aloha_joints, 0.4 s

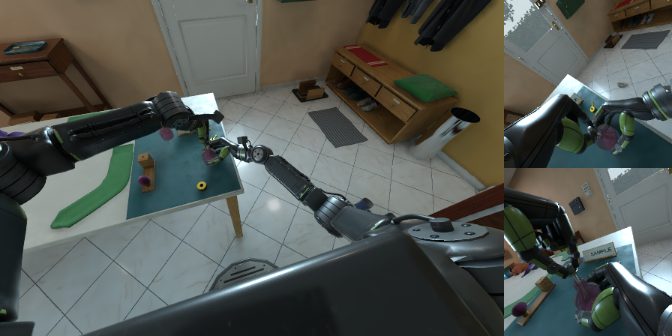R joints 26 15 -33 78 75 -31 20, 561 25 42, 0 92 -40, 100 3 7, 46, tips 16 15 124, 21 75 126, 4 77 125, -12 76 121, -28 71 109. L joints 86 23 -93 90 56 -62 56, 563 16 123, -1 0 -100, -94 34 1, 2, tips 15 -34 124, 16 -56 126, 6 -45 64, -10 -43 57, -22 -41 52. Torso joints 413. Base. Camera 93 -20 570, 56 -16 -81, -28 -96 0
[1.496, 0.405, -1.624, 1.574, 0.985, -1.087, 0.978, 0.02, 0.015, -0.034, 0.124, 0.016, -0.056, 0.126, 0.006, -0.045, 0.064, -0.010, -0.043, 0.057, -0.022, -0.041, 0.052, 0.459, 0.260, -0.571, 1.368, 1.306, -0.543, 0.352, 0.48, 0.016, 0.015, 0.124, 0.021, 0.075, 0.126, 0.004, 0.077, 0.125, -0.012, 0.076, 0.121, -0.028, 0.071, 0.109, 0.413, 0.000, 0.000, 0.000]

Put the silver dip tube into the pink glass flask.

[1.461, 0.399, -1.634, 1.561, 0.947, -1.064, 0.988, 0.00, 0.016, -0.041, 0.122, 0.017, -0.050, 0.123, 0.006, -0.045, 0.064, -0.010, -0.043, 0.057, -0.021, -0.041, 0.052, 0.457, 0.261, -0.570, 1.361, 1.311, -0.544, 0.345, 0.32, 0.016, 0.059, 0.108, 0.020, 0.051, 0.119, 0.005, 0.061, 0.121, -0.012, 0.070, 0.121, -0.028, 0.071, 0.109, 0.413, 0.000, 0.000, 0.000]
